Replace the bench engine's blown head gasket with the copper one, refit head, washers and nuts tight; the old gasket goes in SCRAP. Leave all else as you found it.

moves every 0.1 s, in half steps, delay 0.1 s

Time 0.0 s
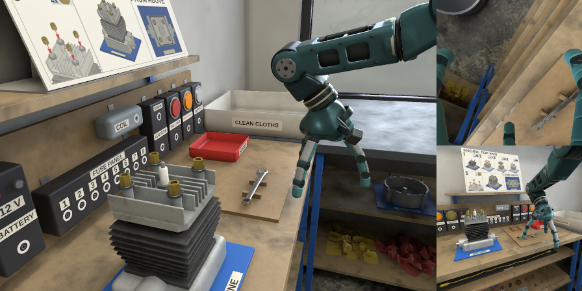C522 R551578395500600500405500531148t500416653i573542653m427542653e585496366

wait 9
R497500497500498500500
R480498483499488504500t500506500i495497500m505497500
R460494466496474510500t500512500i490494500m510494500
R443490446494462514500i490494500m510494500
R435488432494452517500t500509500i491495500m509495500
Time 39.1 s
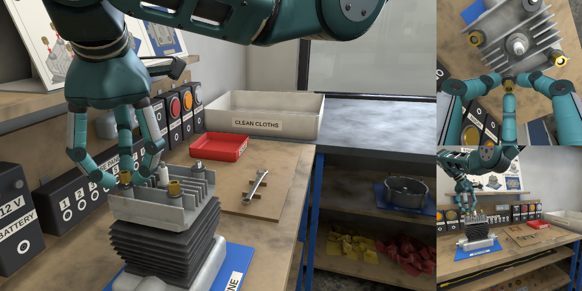C522 R468545339500600500515500401025t500479653i518510652m482510653e532496346

hold
hold
R499500499
hold
hold
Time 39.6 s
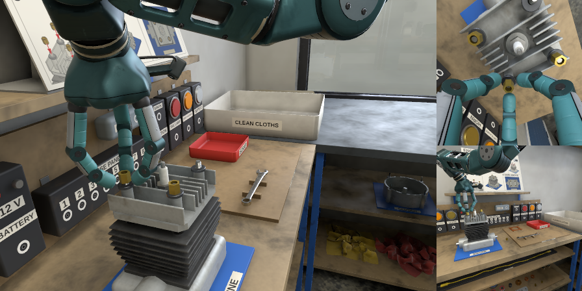C522 R468544339500600500515500401025t500479653i518510652m482510653e531495346

R520500494
R532500487
R513500479
R480500475
R462500487
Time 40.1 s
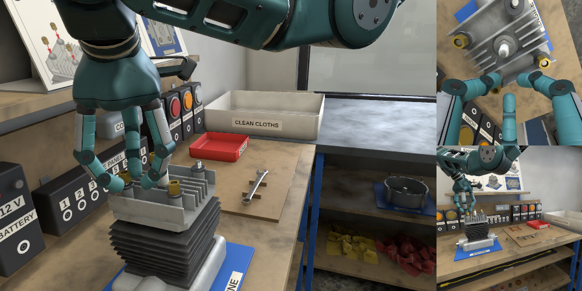C522 R471545336501600501514501401027t500476653i518510652m482510653e532495344

R451498504
R456500521t500508497
R479504535
R509500540t500501500
R533498538
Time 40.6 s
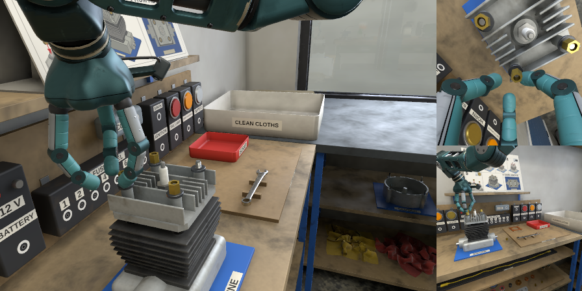C522 R464544340500600500515500401028t500480652i523513654m482510653e529492347

R545498525i494497498
R542500500
R528504472
R518506453i501500500
R501502453m509495497
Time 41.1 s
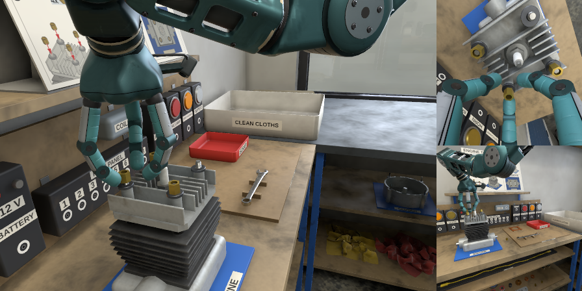C522 R472545339500600500514500401027t500479653i518510652m479512654e535500346

R477496466m504498498
R460496492m501500499
R448498507
R451500521t500507497m499501501
R476504533
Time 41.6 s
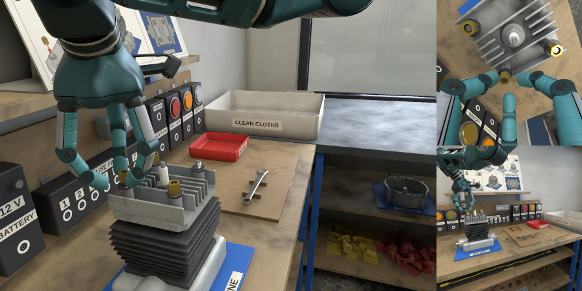C522 R464544338500600500515500401025t500479653i519511652m483510652e528489345

R507500535t500501499
R534498537i496498499
R547498527t500499501i493496498
R542500503
R528504474i499499500
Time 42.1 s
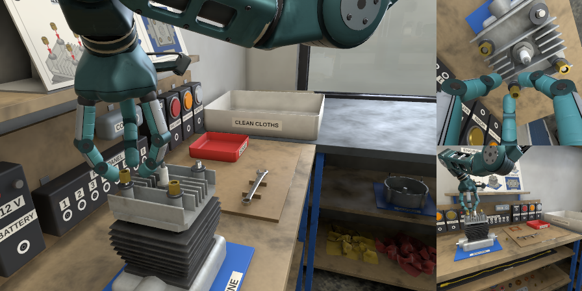C522 R471543343498600500514500401030t500479652i518510652m475515655e534500349

R517506452m508495497
R498500453m510494496
R477496466m505497498
R463498492m501500500
R448498507
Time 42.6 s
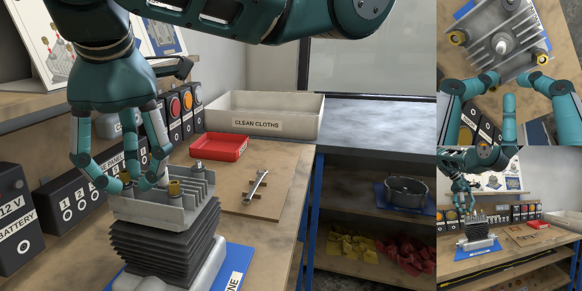C522 R469544336500600501514501401027t500474654i518510653m483510652e531493344

R451500521t500507498
R476504533t500506498m499501500
R507500535t500501499
R533498538t500499500
R545500528i494497498
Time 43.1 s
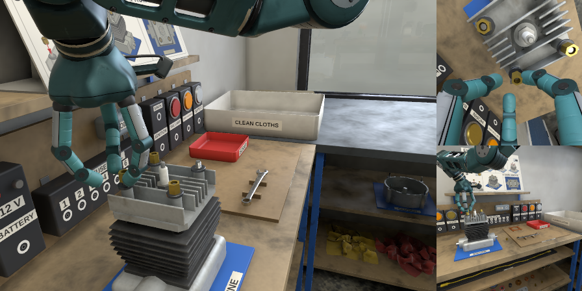C522 R466544342500600500515500401026t500480652i520512653m482510652e531495348

R542500503
R528502474i499499499
R517506455m506496498
R496504470m509495497
R476496499
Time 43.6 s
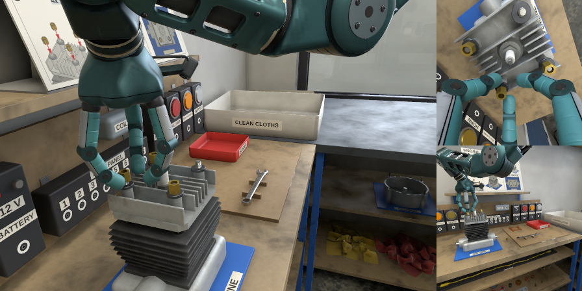C522 R471544337500600500515500401025t500479652i517510652m481511652e534498346

R477496514m501499500
hold
hold
Rm499500500
hold
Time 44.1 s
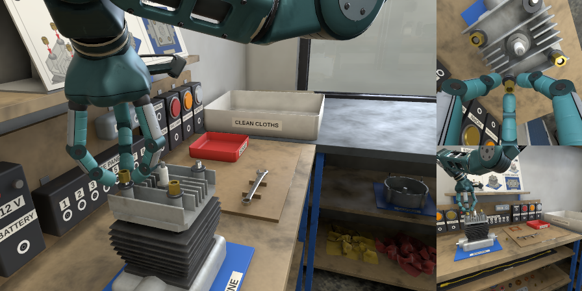C522 R468544339500600500515500401024t500479652i517510652m482510652e532495346

hold
R500498500500472500500
R499498501500442500500
R500500503500432500500
R500500500500436500500
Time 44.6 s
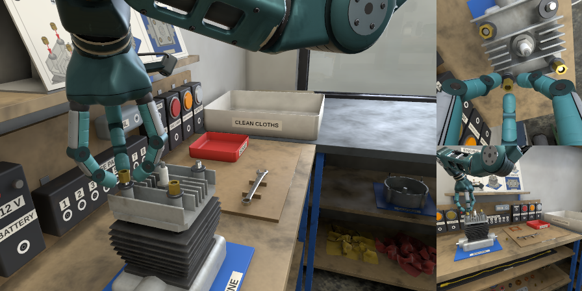C522 R468544339500600500547500412025t500479652i517510652m482510652e536501348

R501500499500460500500
hold
hold
hold
hold
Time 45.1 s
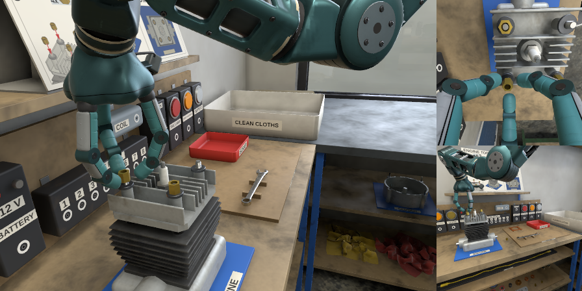C522 R468544339500600500562500421025t500479652i517510652m482510652e538504349

hold
R500500503
R499502504
hold
hold
hold
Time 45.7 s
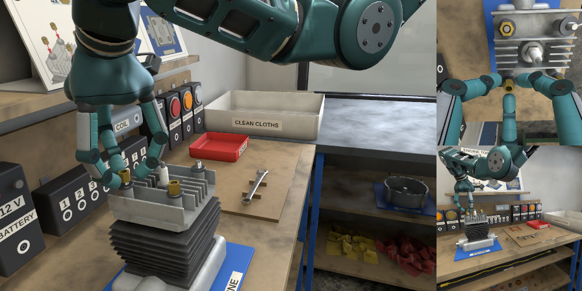C522 R468544340500600500561500421025t500479652i517510652m482510652e538504349

Rt500503500i499499500m502499500
Rt500505500i497498500m504498500
Rt500505500
Rt500505500i497498500m504498500
Rt500505500i497498500m504498500
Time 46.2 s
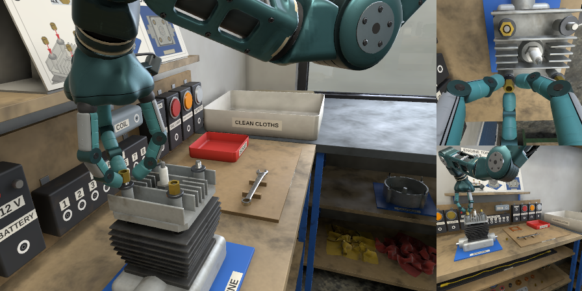C522 R468544339500600500561500421016t500485653i515508652m486508652e538504349

Rt500505500i497498500m504498500
Rt500503500i497498500m504498500
Rt500500499i496498501m501500500
Rt500502499i499500500m502499499
Rt500513493i487493492m514492491
Rt500522488i476486482m526485482
